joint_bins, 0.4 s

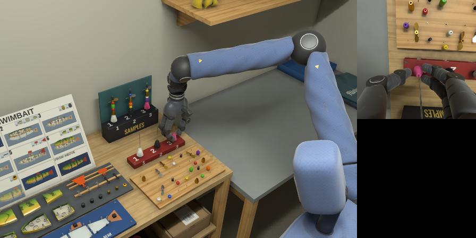R joints 133 18 -127 94 -65 39 67, 800 -76 946, 0 0 -100, -7 100 0, 24, tips 0 -24 176, 15 22 178, -15 23 178. Torso joints 440. Base. Camera -211 671 1937, 65 -49 -59, -57 -82 5

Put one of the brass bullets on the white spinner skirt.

137 128 131 125 119 138 122 40 128 128 128 128 128 128 128 128 128 128 128 128 128
